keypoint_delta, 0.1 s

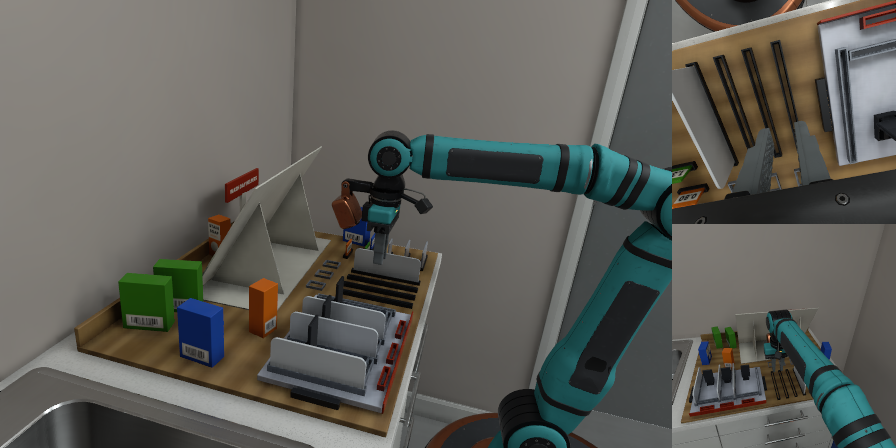R 124 439 965, 0 100 -1, -30 -1 -95, 22. Base. Camera 554, 2 36 93, 100 -6 0

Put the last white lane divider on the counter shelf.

R519502559501500504501501504 B500500500
